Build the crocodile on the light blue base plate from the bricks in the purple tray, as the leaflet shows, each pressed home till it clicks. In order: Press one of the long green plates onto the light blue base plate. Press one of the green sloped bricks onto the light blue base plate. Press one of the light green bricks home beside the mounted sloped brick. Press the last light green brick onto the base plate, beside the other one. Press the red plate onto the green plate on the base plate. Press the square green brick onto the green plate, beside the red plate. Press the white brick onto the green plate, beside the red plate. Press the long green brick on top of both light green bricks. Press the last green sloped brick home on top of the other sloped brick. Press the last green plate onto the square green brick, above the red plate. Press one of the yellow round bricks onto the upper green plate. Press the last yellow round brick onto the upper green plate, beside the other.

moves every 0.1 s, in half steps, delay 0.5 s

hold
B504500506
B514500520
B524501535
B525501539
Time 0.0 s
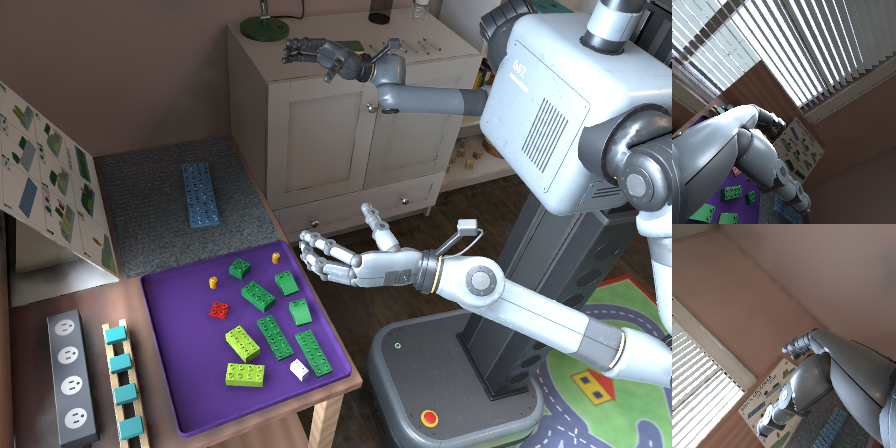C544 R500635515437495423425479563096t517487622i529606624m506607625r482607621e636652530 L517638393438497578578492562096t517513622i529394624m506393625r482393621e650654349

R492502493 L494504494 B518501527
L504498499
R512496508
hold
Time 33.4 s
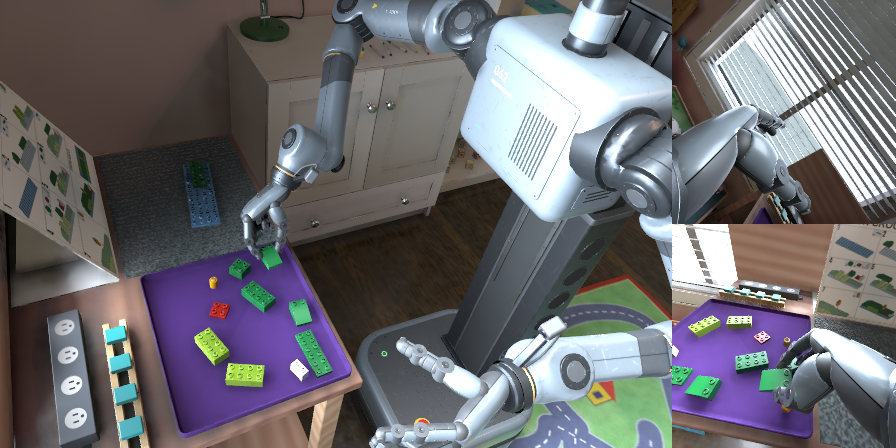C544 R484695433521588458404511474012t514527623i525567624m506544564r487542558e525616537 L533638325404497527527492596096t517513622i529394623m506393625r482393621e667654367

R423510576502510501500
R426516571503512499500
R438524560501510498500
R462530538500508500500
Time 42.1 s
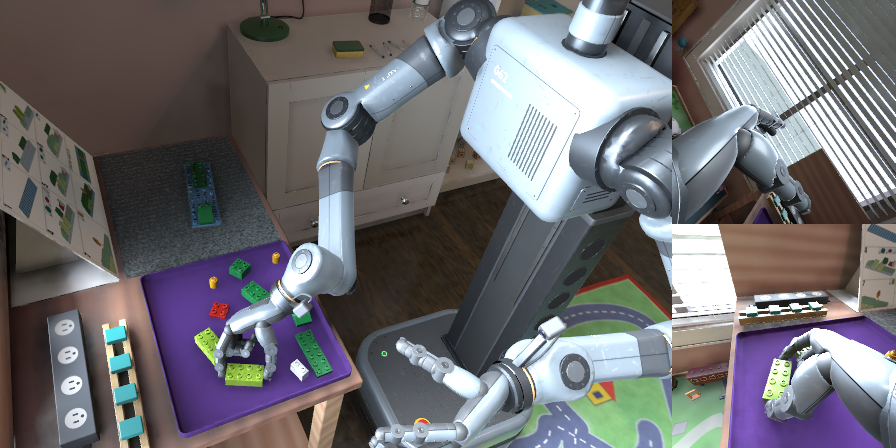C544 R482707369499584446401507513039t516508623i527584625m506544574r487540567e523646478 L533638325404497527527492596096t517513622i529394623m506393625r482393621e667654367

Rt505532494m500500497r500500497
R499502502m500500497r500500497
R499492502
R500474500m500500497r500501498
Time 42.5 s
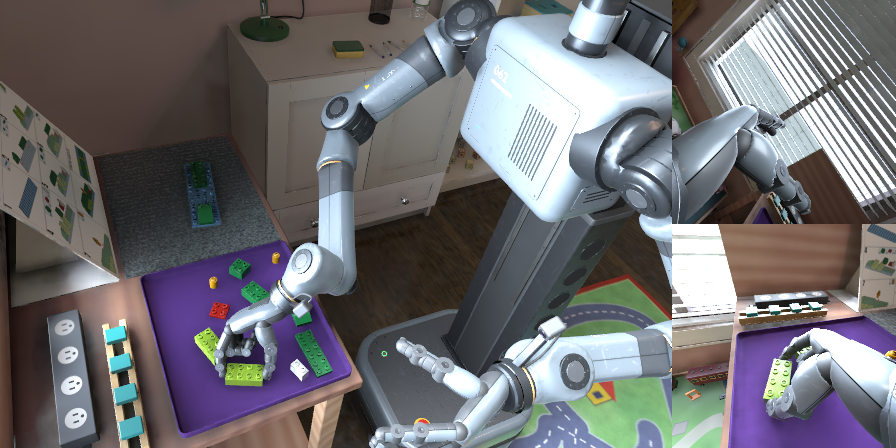C544 R482707369499584446401507513037t515510623i527582625m506544571r487540563e523646478 L533638325404497527527492596096t517513622i529394623m506393625r482393621e667654367

R495458515500498500500e481484525
R484454548500496500500e476476555
R476460574501494498500t507531494i497469493m500501498r500501499e479476582
R468470592501492498500e486474594
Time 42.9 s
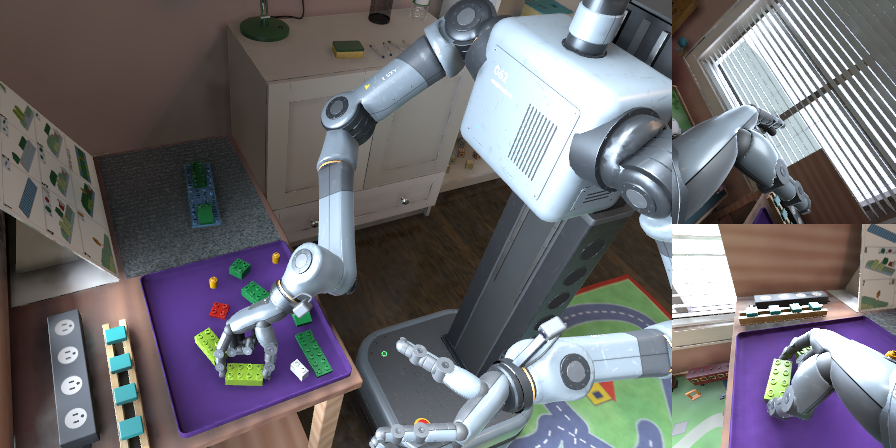C544 R482707369499584446401507513036t515510623i527583625m506544568r487540560e523646478 L533638325404497527527492596096t517513622i529394623m506393625r482393621e667654367

R467482601501492498500e491470598
R466484603500492500500e497464598
R466488603501492498500t505530495i497470494r500501499e505462594
R464490604501492498500e509458587
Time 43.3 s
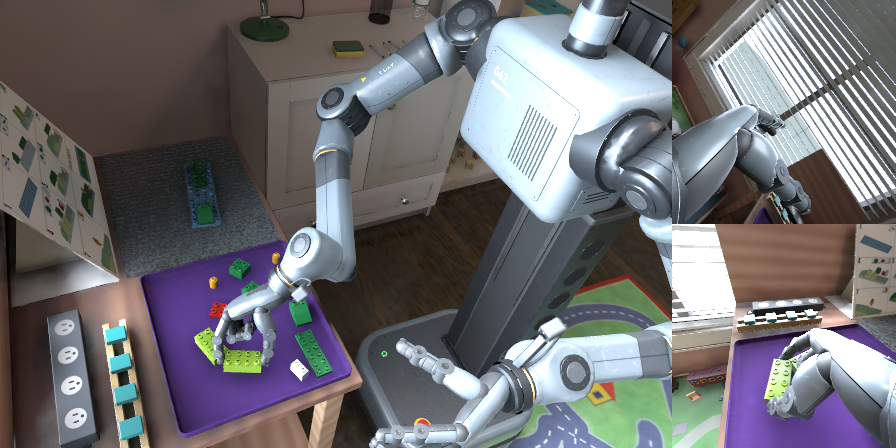C544 R481699373500585447401507511036t514510623i527583625m506544565r487541558e519643485 L533638325404497527527492596096t517513622i529394623m506393625r482393621e667654366

R466492605500494500500e515456583
R466494605500494500500e517452575
R466496605501492498500
R464496604501492498500
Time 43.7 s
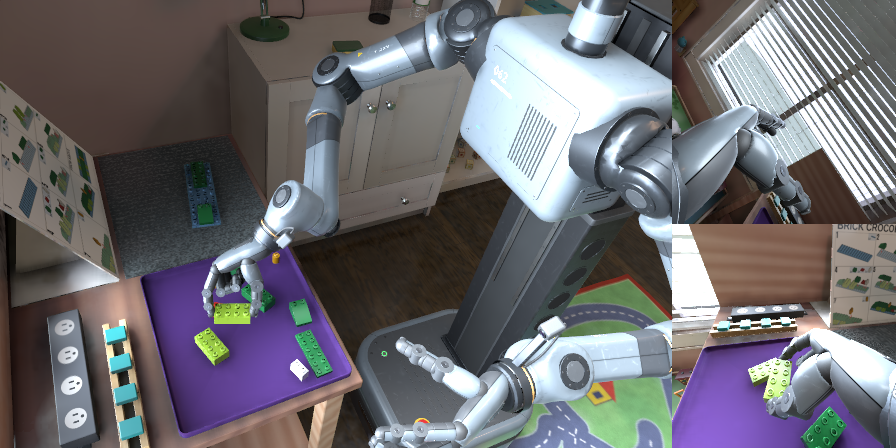C544 R473694395503585447400507506037t515510623i527583625m506545563r487542557e517636506 L533638325404497527528492596096t517513622i529394623m506393625r482393621e667654366

R466498605501492498500
R466500605501492498500
R464500604500492500500e515444537
R464502604500494500500t506529495
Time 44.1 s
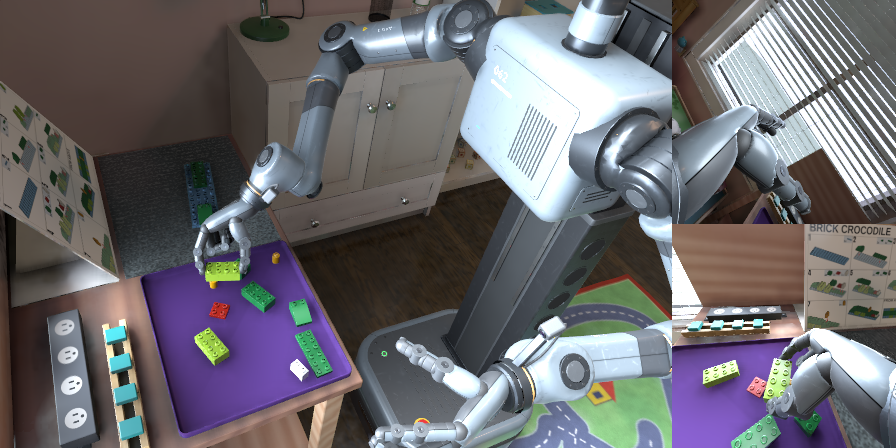C544 R465692417506585447400508501037t515510624i527583625m506545563r486543556e519627524 L533638325404497527528492596096t517513622i529394623m506393625r482393621e667654367

R466506603501494498500
R466508603501492498500
R470510591503494499500
R475510570503496499500
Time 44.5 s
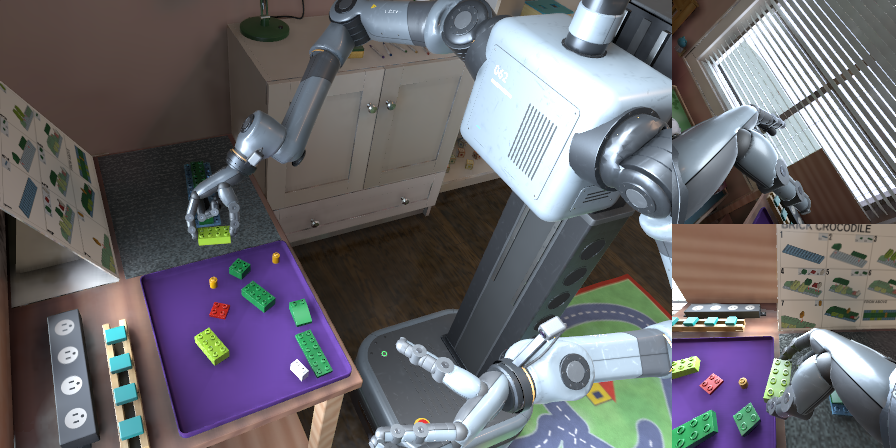C544 R456692443511585448401509494037t515510624i527583625m506545563r486543556e525613538 L533638325404497527527492596096t517513622i529394623m506393625r482393621e667654367

R483512553501496498500
R484514548500496500500
R489522532
R494526517503498499500
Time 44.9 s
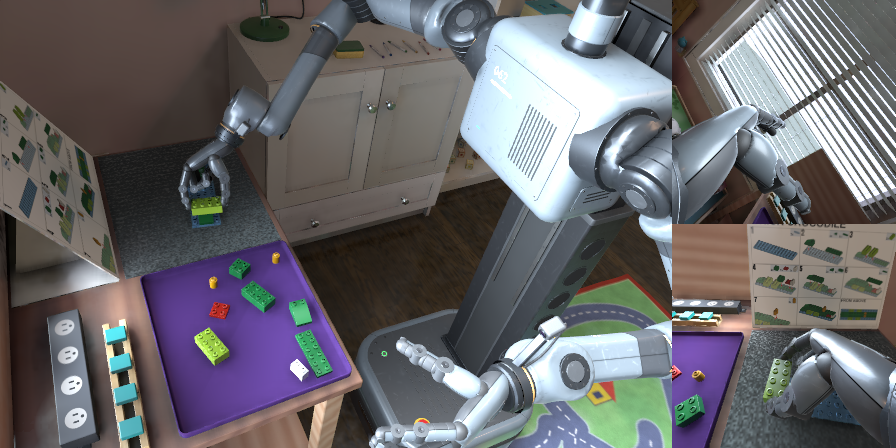C544 R449693463514585449401510489037t516510624i527583625m506545563r486543556e525604541 L533638325404497527527492596096t517513622i529394623m506393625r482393621e667654366

R502522507
R500508500
hold
hold
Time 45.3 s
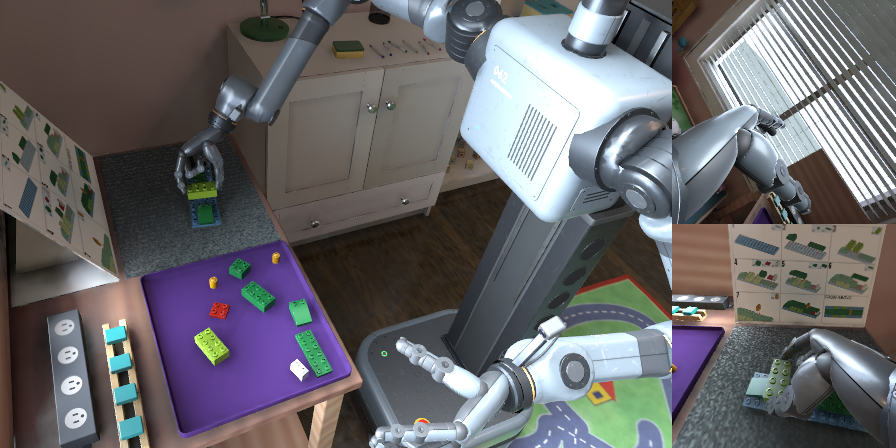C544 R444695476516585449402510485037t517510624i527583625m506545563r486543556e520593535 L533638325404497527527492596096t517513622i529394623m506393625r482393621e667654366

hold
hold
R505508497497500501500
R508514494497502503500
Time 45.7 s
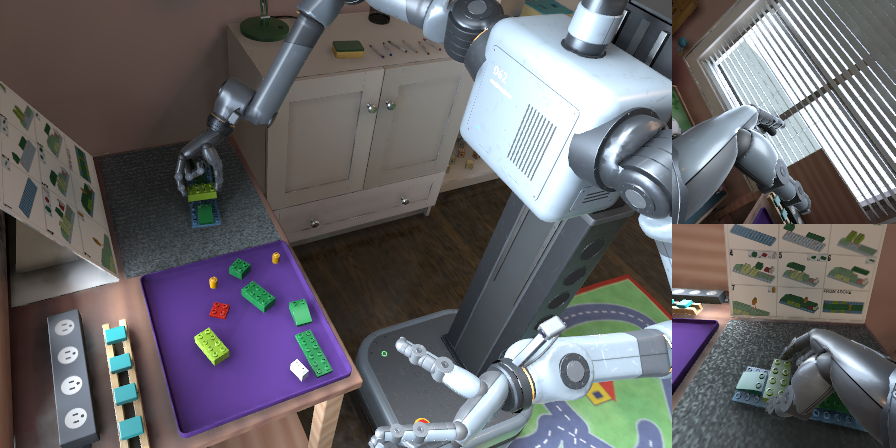C544 R443699478517585450402510484037t517510624i527583625m506545563r486543556e518594532 L533638325404497527527492596096t517513622i529394623m506393625r482393621e667654366

R508516496499502504500
R503512499
R501510498
R499508496
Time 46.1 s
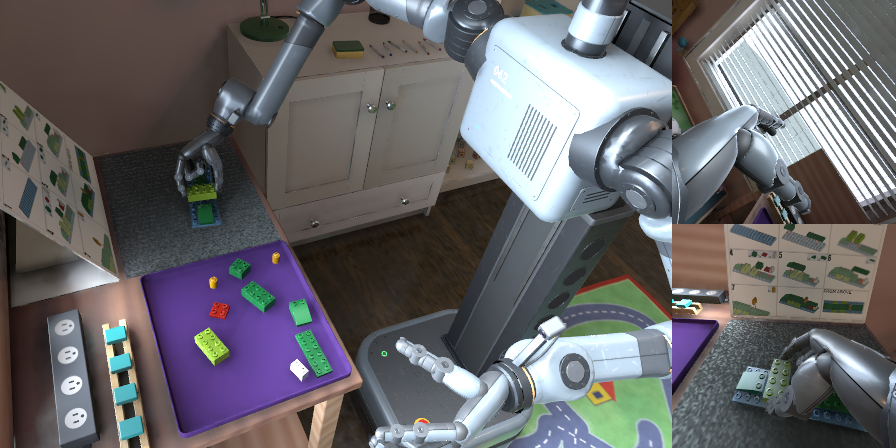C544 R444700478517585450402510484037t517510624i527583625m506545563r486543556e518595533 L533638325404497527527492596096t517513622i529394623m506393625r482393621e667654366

R501510498
R501508498
R500506500
hold
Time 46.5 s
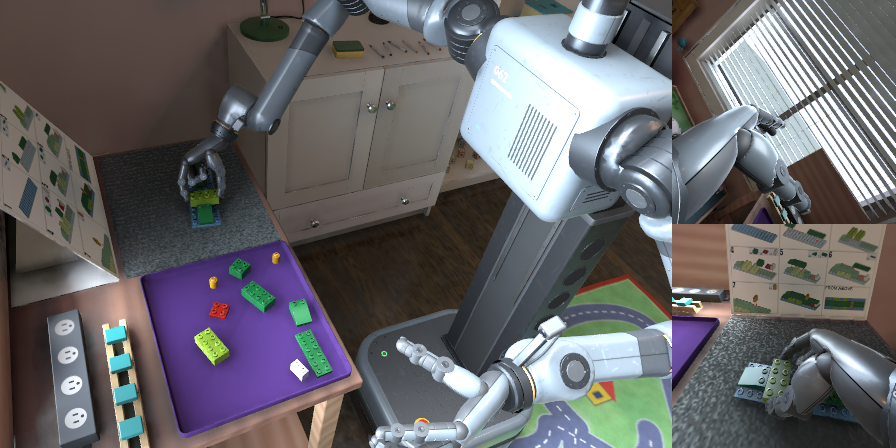C544 R445703477515585449401508485037t517510624i527583625m506545563r486543556e521601536 L533638325404497527527492596096t517513622i529394623m506393625r482393621e667654366

hold
hold
R500500500
R500498500
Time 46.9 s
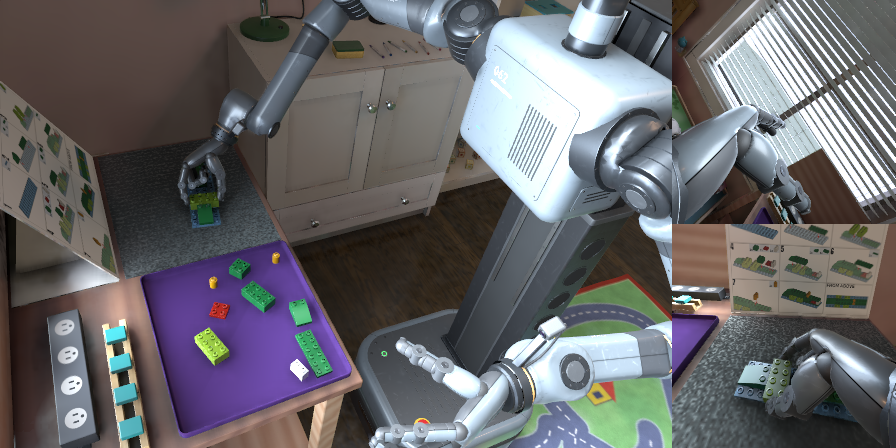C544 R445704477515585449401508485037t517510624i527583625m506545563r486543556e521603536 L533638325404497527527492596096t517513622i529394623m506393625r482393621e667654366

R499498497
hold
R499502497500498500500
R500506500
R500510500
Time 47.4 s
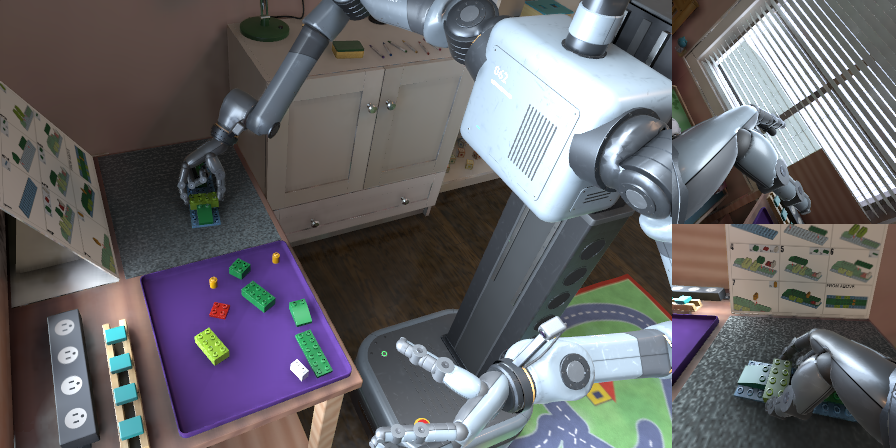C544 R445704477515585449401508485037t517510624i527583625m506545563r486543556e521603536 L533638325404497527527492596096t517513622i529394623m506393625r482393621e667654366

R501516503
R503522503
R503528505
R504532506
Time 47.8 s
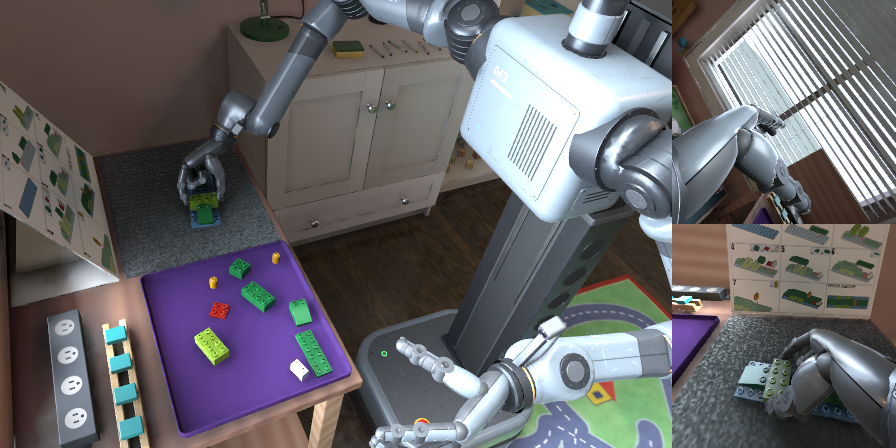C544 R444705476515585449402508484037t517510624i527583625m506545563r486543556e520602535 L533638325404497527527492596096t517513622i529394623m506393625r482393621e667654366

R504536506t501532494
R504538506i498469493
R504534506
hold
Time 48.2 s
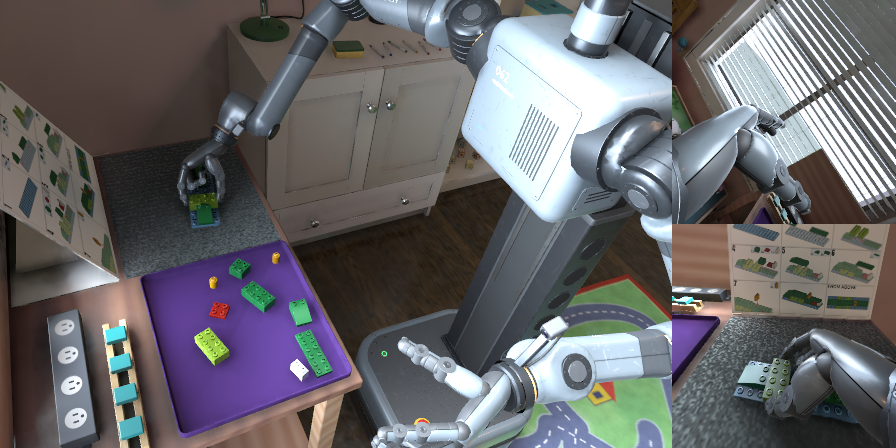C544 R444705476514584448401507484038t518510624i527583625m506545563r486543556e520603535 L534638325404497527527492596096t517513622i529394623m506393625r482393621e667654366

hold
hold
R503512503
R501496503
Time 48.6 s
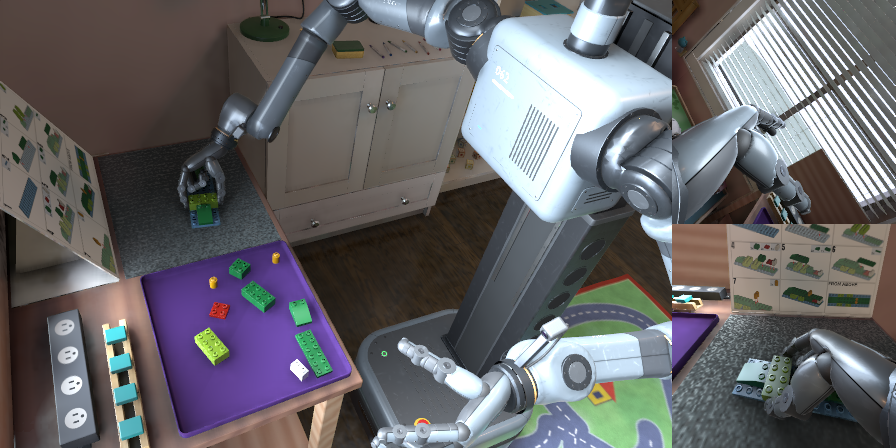C544 R444707476514584448402507484038t518510623i527582625m506545563r486543556e520605534 L534638325404497527527492596096t517513622i529394623m506393625r482393621e667654367

R500488500
R499484497t504531495i497470494
R499486497t507530495i498471494
R500494500502502501500t507529495
R498502499t507528496i498472495
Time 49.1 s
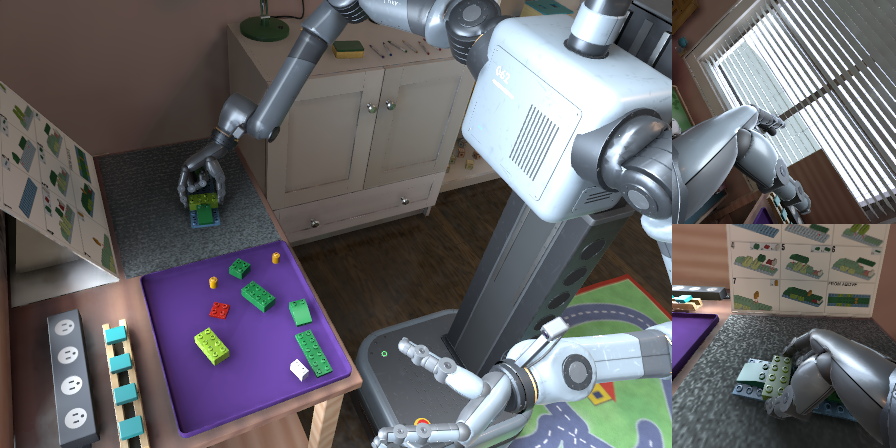C544 R445707476514584448402507484037t517510623i527583625m506545563r486543556e520604534 L534638325404497527527492596096t517513622i529394623m506393625r482393621e667654366

R499508502
hold
hold
Rt505530495i498470494
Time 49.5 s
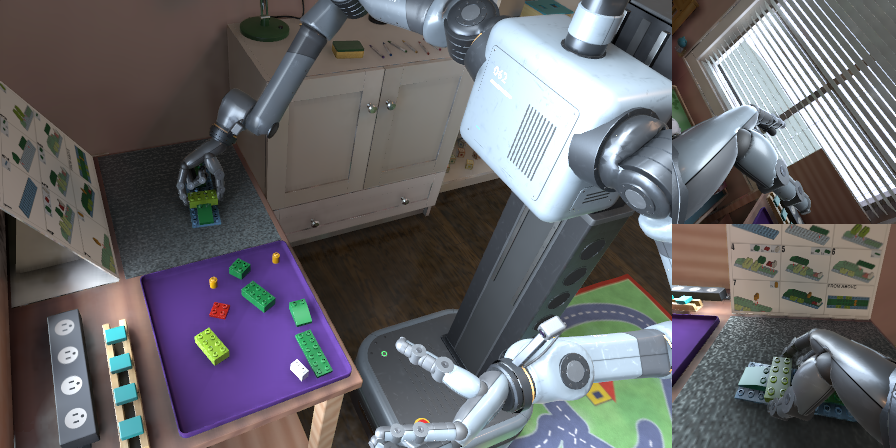C544 R444704476515585449402508484037t514510623i527583625m506545563r486543556e520602535 L533638325404497527527492596096t517513622i529394623m506393625r482393621e667654366

hold
Rt505531494i497470493
hold
hold
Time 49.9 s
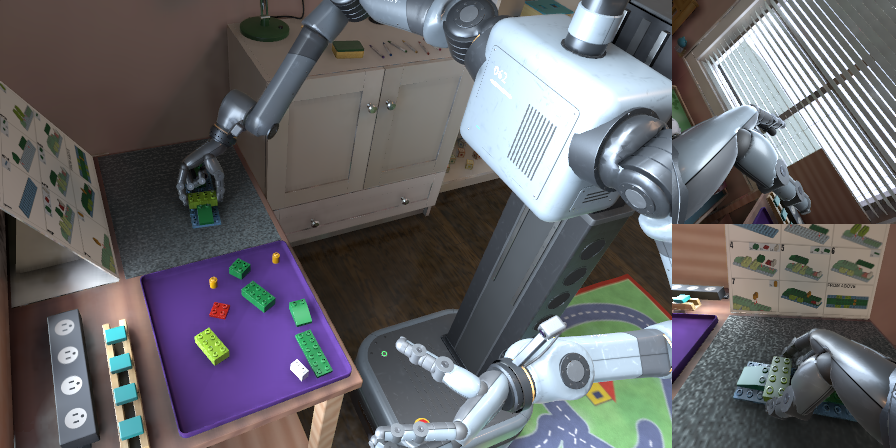C544 R444705476515585450401508485038t516510623i527583625m506545563r486543556e521604536 L533638325404497527527492596096t517513622i529394623m506393625r482393621e667654366

R500496500
R500490500
R500488500t505530495i497471494
R502492501
R500496500t506529495
R500498500
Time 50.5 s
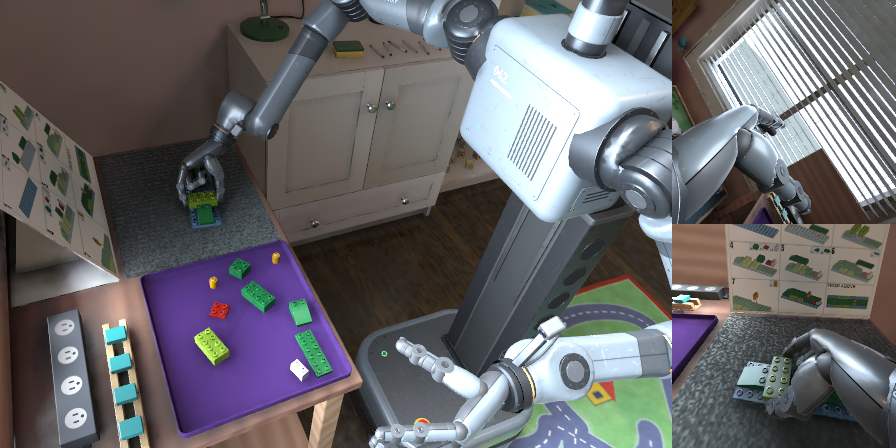C544 R444705476515585450401508485037t516510623i527583625m506545563r486543556e521604536 L533638325404497527527492596096t517513622i529394623m506393625r482393621e667654366

hold
hold
R500492500
R499484502
